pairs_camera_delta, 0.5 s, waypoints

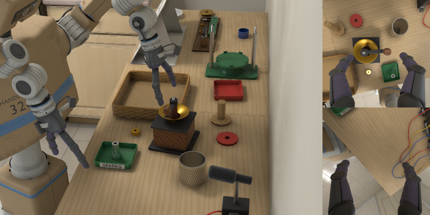R -241 129 1348, 32 82 47, 66 16 -73, 126, tips 0 -74 146, 0 74 147. L 19 -50 1583, 30 88 36, -32 45 -83, 114, tips 0 66 146, 0 -64 146. Base. Camera 1025, -3 -84 -54

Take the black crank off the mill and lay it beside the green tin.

R: position x=+0 y=+0 z=+0 | L: position x=+7 y=+39 z=+22 rotation rx=+0.0 ry=-0.9 rz=-0.5 grip=-25 thumb thumb_x=+0 thumb_y=-13 thumb_z=+0 index index_x=+0 index_y=+12 index_z=+0 | base forward=+0 left=+0 turn_left=+0.0
